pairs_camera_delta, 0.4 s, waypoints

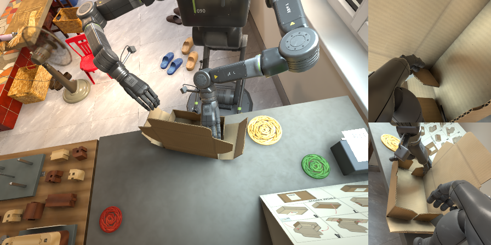R -140 -93 807, 32 55 77, 71 40 -58, 65, tips 15 7 124, 21 87 125, 4 87 125, -12 88 122, -27 89 109. L 127 28 819, 45 53 72, 26 -85 46, 96, tips 14 27 114, 21 -120 115, 4 -120 116, -15 -122 113, -28 -114 96. Base. Camera 802, -17 -46 -87

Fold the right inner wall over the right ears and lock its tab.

R: position x=-55 y=+12 z=+26 rotation rx=-5.3 ry=-5.0 rz=-16.1 grip=+1 thumb thumb_x=+0 thumb_y=+0 thumb_z=+0 index index_x=+0 index_y=+0 index_z=+0 middle middle_x=+0 middle_y=+0 middle_z=+0 ring ring_x=+0 ring_y=+0 ring_z=+0 little little_x=+0 little_y=+1 little_z=+0 | L: position x=+3 y=+3 z=+6 rotation rx=+1.4 ry=+0.0 rz=-0.3 grip=-1 thumb thumb_x=+1 thumb_y=-4 thumb_z=+2 index index_x=+0 index_y=+2 index_z=+1 middle middle_x=+0 middle_y=+1 middle_z=+1 ring ring_x=+2 ring_y=+7 ring_z=+4 little little_x=+0 little_y=+1 little_z=+1 | base forward=+0 left=+0 turn_left=+0.0
